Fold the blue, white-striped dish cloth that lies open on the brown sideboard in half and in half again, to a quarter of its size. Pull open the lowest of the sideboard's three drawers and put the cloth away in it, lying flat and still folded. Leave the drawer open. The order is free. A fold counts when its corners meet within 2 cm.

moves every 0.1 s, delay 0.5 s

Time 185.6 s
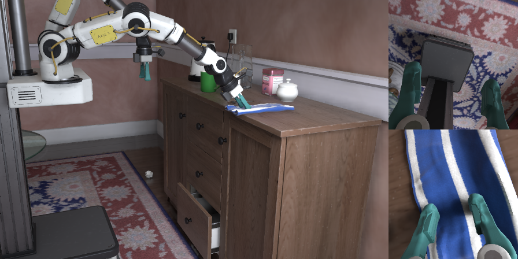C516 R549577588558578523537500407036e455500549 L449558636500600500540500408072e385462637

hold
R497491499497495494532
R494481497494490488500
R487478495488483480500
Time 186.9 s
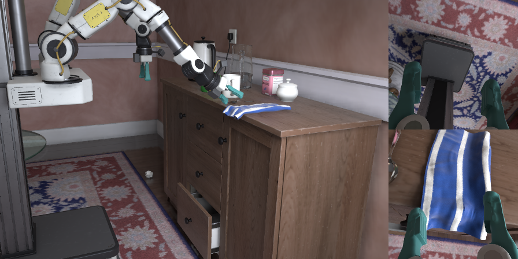C516 R536568582578555530560448439068e443482568 L449558636500600500540500408072e385462637

R494516497488494486500e514508424
R498515499490495485500e511521405
R501512501491496484500e504536406
R502511500492496484500e498547420
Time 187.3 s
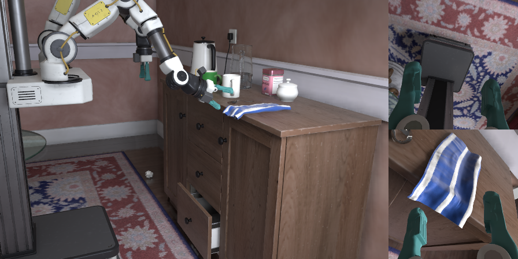C516 R530568578586537535548418470068e445486572 L449558636500600500540500408072e385462637

R503511500492496484500e493552436
R502513500491496484500e490554451
R501512499492497486500e490545467
R500507499496498491500e493525483
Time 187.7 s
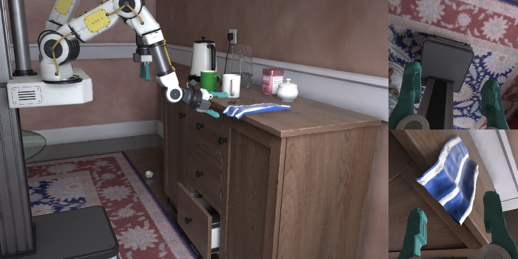C516 R528575577589525538531406487068e451495539 L449558636500600500540500408072e385462637

hold
hold
hold
R509500505e501503501
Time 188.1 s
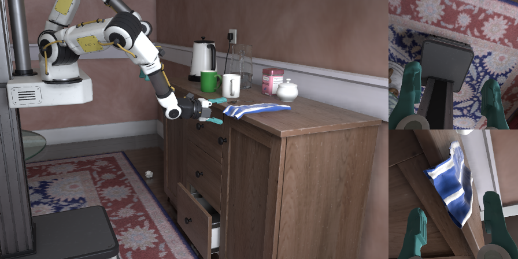C516 R529579577591509539510401500068e449517519 L449558636500600500540500408072e385462637

R519500509e502511502
R524499511e503513503
R521498510e501512502
R513498506
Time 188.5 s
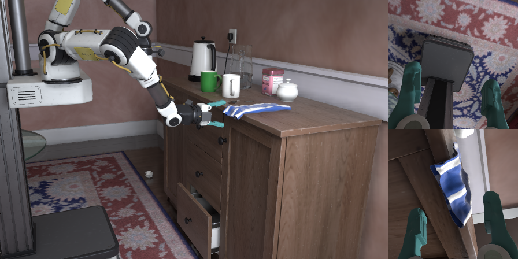C516 R529580577591505540505400502068e448519518 L449558636500600500540500408072e385462637

hold
hold
hold
hold
